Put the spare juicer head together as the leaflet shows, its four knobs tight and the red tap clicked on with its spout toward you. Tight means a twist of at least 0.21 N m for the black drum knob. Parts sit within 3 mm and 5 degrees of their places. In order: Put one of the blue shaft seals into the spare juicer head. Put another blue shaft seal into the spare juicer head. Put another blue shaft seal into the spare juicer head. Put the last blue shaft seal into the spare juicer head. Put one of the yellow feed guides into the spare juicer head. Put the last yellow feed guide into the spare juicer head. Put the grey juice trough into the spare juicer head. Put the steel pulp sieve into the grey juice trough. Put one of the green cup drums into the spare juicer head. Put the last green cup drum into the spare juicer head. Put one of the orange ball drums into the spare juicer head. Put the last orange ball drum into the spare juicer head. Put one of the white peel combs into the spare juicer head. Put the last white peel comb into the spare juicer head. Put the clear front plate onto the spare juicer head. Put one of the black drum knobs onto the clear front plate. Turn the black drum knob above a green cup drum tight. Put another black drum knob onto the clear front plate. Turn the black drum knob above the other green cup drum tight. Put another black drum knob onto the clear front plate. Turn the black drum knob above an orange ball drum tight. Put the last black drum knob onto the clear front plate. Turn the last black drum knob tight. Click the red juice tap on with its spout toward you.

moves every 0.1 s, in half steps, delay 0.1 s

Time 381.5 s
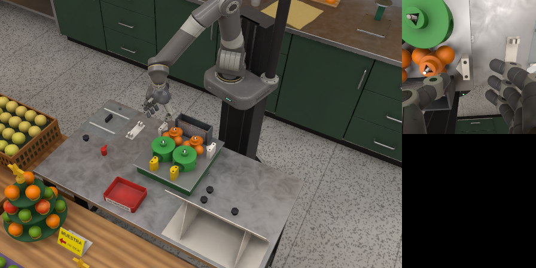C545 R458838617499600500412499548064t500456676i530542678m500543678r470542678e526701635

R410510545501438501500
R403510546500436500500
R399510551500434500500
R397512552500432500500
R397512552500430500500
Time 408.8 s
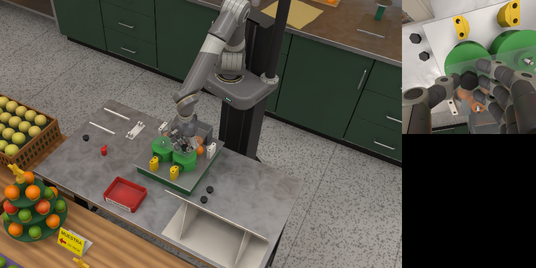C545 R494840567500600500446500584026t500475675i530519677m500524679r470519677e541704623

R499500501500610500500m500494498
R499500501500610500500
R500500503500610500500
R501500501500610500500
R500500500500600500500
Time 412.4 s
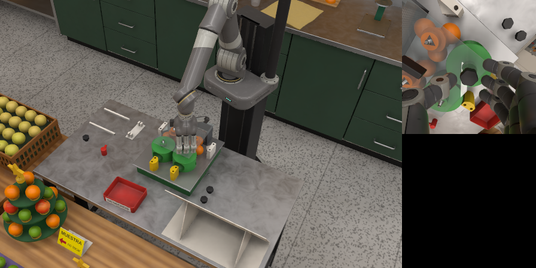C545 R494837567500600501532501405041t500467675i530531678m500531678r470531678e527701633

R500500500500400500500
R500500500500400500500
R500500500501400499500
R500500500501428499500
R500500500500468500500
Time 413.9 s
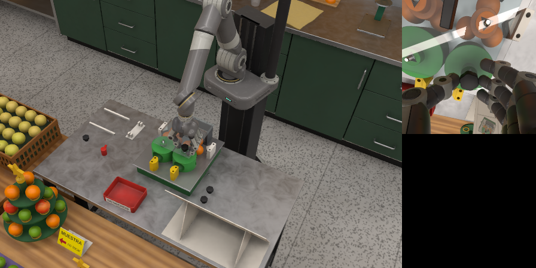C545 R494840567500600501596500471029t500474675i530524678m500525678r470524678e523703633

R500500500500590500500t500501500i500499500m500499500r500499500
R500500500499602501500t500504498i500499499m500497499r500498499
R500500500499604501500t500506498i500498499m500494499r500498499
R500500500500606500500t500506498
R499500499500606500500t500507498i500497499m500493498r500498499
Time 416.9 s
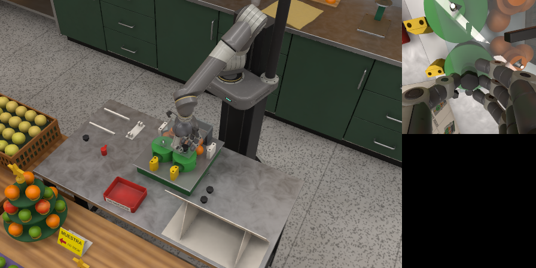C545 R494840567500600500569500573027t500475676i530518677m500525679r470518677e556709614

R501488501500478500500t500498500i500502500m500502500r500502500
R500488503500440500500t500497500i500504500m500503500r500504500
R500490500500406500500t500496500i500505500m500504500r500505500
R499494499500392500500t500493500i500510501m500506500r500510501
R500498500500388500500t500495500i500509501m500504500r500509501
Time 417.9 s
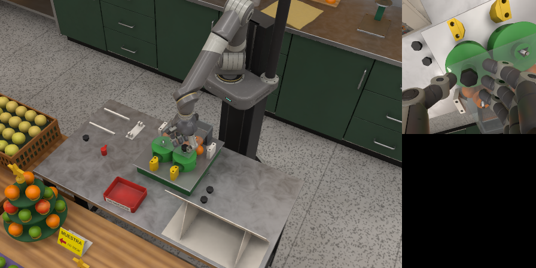C545 R494837567499600500425499566041t500467676i530530678m500531678r470530678e541703625

R500500500501394499500
R500500503501396499500
R499500501499396499500
R500500500499396499500
R500500500500394500500
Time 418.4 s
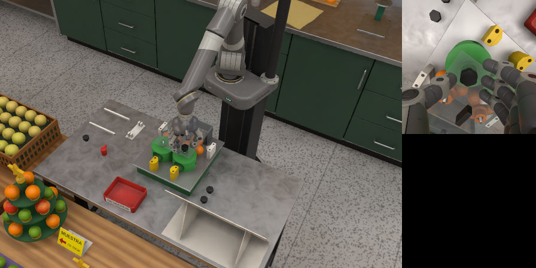C545 R494837567500600500405500470041t500467676i530531678m500531678r470531678e535702628

R500500500500394500500
R500500500501396499500
R499498501500396500500
R500500500500398500500
R501500501500400500500
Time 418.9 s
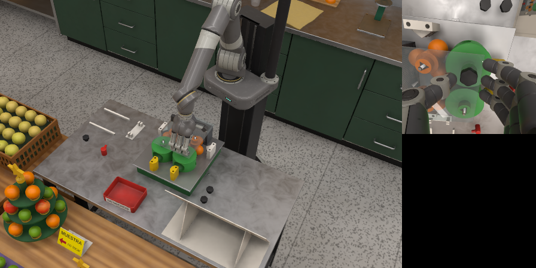C545 R494837567500600500476500403041t500467676i530531678m500531678r470531678e530701631

R500500500500400500500
R500500500500400500500e491500503
R500500500500400500500
R500500500500400500500
R499500501500398500500
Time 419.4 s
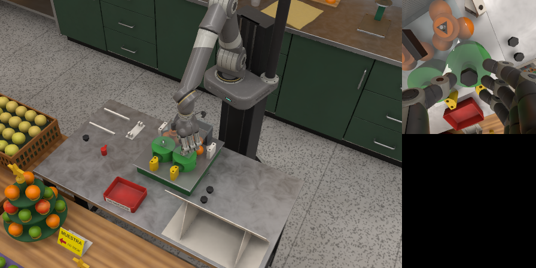C545 R494837567500600500567500426041t500467676i530531678m500531678r470531678e527701633

R499500501500400500500
R500500500500430500500
R501500499500472500500
hold
hold
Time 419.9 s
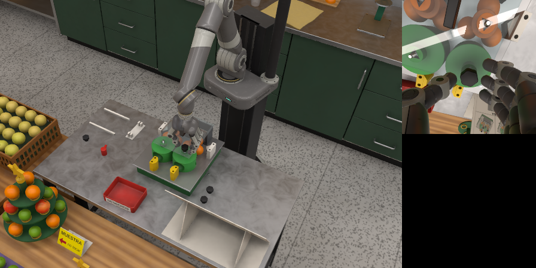C545 R494837567500600500598500478041t500467676i530531678m500531678r470531678e524701634

R499506501t500502500i500498500m500499500r500499500
R499512501t500506500i500490500m500491500r500490500
R500514500500504500500i500495500m500490500
R500512500500506500500t500506500i500495500m500496500r500495500
R500506500500510500500t500506500i500496500m500501500r500496500
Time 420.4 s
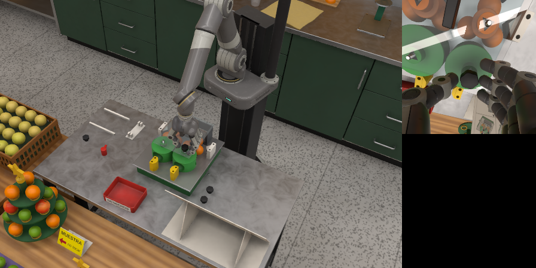C545 R494840567500600500597500476030t500472676i530525678m500525678r470523678e523702633

R497502500500522500500t500501500i500499500m500499500r500499500
R500500500500556500500t500503498i500498499m500496499
R501500499500588500500t500503498i500499499m500494499r500498499
R500500500500602500500t500505498i500498499
R500500500500606500500t500506498m500495499r500498499
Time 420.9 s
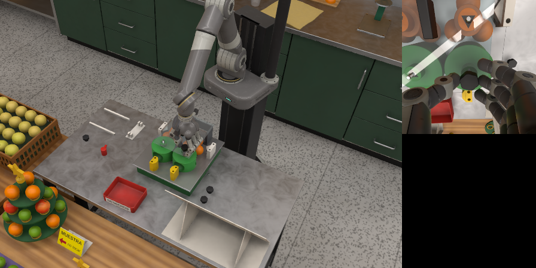C545 R494840567500600500573500431028t500474676i530522677m500525678r470521678e526702631

R500500500500606500500m500495499
R500500500500606500500t500507499i500498500m500494499r500498500
R499500499500606500500
R499500499500604500500
R499500499500604500500t500507498i500498500m500493499r500498500e526502486
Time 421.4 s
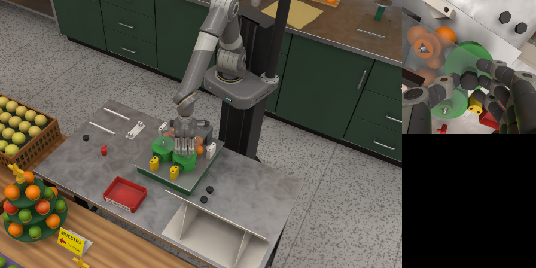C545 R494840567500600500479500402027t500474676i530520677m500525678r470519677e531702628

R499500499501606501500
R499500499501606501500t500508498m500492498
R497500500500604500500
R499500501500604500500
R499502501500606500500
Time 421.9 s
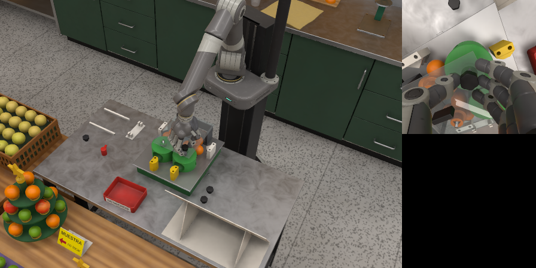C545 R494840567500600500406500467027t500474676i530518677m500524679r470517677e537703625

R499502501500606500500
R499500501500608500500
R499502501501610501500
R499502501501610501500
R499500501500610500500
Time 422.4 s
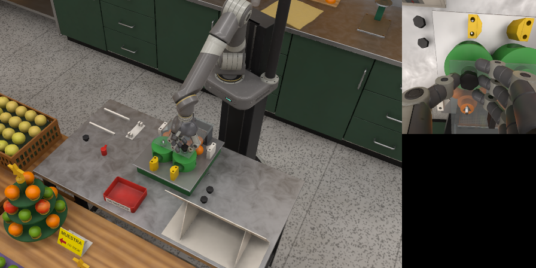C545 R494840567500600501424500565027t500474676i530518677m500524679r470517677e544705621

R499502501500612500500
R499502501500612500500e541516477
R500500500501610501500
R500502500501610501500
R499502501500610500500
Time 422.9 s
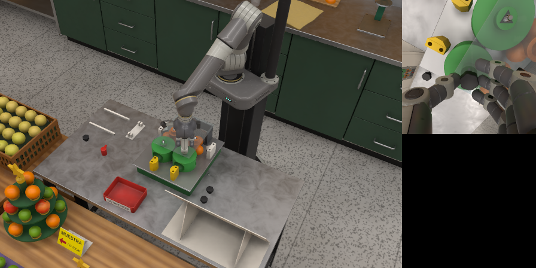C545 R494840567500600501521499598027t500475676i530518677m500525679r470517677e554709615

R500500503500592500500t500506498
R501502501500548500500
hold
hold
R500498500501500501500t500505498m500494498
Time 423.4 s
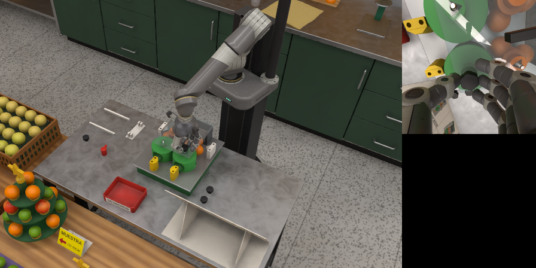C545 R494840567500600500568500573027t500475676i530518677m500525679r470517677e559712612

R501494501501498501500t500502499m500497499
R501490501500492500500t500499500m500501500
R499488501499478499500t500498500i500502500m500502500r500502500
R499488501500442500500t500497500i500504500m500504500r500504500
R500490500500408500500t500496500i500505500m500505500r500505500
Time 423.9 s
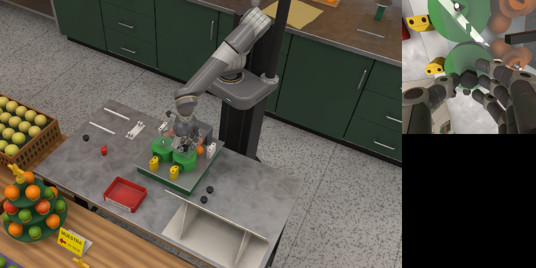C545 R494838567500600500557500582030t500473676i530519677m500526679r470518677e557709615

R500494500500392500500t500493500i500510501m500506500r500511501
R500498500500388500500t500495500i500509501m500503500r500510501
R500500500500390500500r500508501
R500498500500390500500i500504500m500500499
R500498500500390500500t500500499r500502500
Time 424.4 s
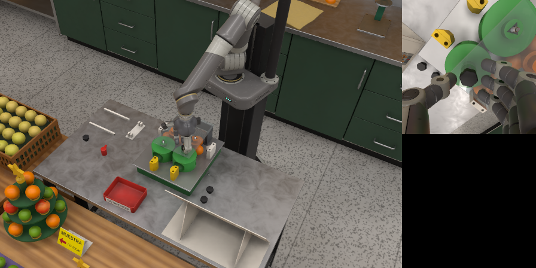C545 R494837567499600500458499591041t500467676i530529678m500531679r470529678e547704622

R500500500501390499500
R500500500501392499500r500501500
R500500500499394499500
R499500501499394499500
R499500501500394500500
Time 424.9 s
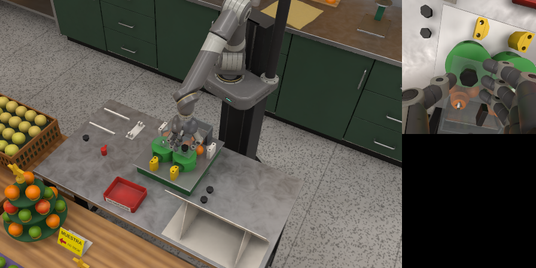C545 R494837567500600500400500508041t500467676i530531678m500531678r470530678e539703626

R500500500500396500500
R501498501501396499500
R500498500501394499500
R499500499500394500500
R500502500500396500500
